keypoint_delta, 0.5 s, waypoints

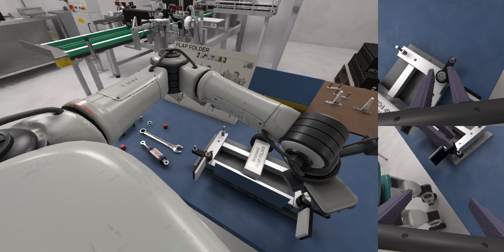R 385 334 -36, -52 75 41, 86 45 26, 128. L 301 387 170, 50 86 7, 15 0 -99, 29. Base. Camera 481, 0 67 74, 100 0 0

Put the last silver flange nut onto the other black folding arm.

R500500500 L474467519500503497489504515
